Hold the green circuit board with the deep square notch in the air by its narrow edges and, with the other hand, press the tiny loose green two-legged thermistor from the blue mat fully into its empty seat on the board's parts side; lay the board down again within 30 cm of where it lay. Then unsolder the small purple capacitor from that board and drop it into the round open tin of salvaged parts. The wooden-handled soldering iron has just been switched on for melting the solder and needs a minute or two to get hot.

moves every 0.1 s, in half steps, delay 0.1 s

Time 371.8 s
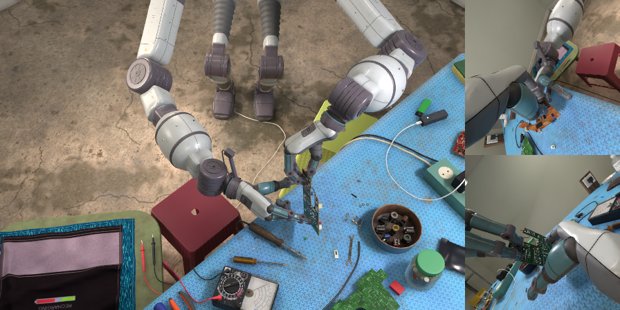C556 R545829437597517515518484403085t521486652i522629653m508554592e432835553 L545811444507590457599499515000t520453653i530435654m506439652e628805550

hold
hold
hold
hold
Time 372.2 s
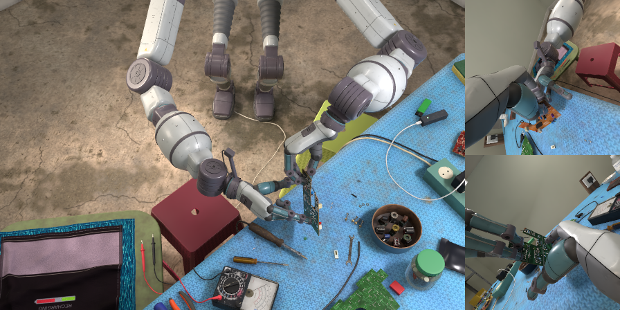C556 R545829437597517515518484403085t521486652i522629653m508554592e432835553 L545811444507590457599499515000t520453653i530435654m506439652e628805550

Lt501473489i499514494
hold
hold
hold
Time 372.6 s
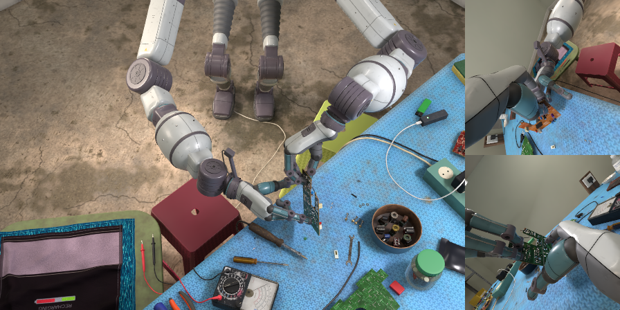C556 R545829437597517515518484403085t521486652i522629653m508554592e432835553 L545811444507590457599499515000t520453653i529435654m506439652e628805550

hold
hold
hold
hold
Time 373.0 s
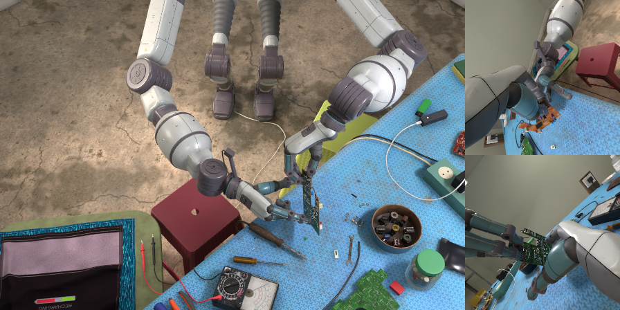C556 R545829437597517515518484403085t521486652i522629653m508554592e432835553 L545811444507590457599499515000t520453653i529435654m506439652e628805550

hold
hold
hold
hold
